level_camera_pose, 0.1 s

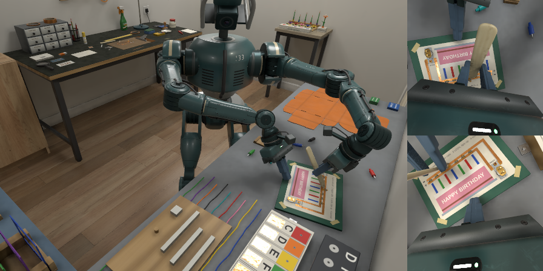R 296 612 655, 41 81 -42, -72 0 -70, 0. L 390 568 639, -32 89 33, 73 0 69, 23. Base. Camera 635, 2 57 82, 100 -3 0
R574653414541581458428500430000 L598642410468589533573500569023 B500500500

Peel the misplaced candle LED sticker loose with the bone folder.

R574655414546576454429501430000 L598642409469589533573500569000
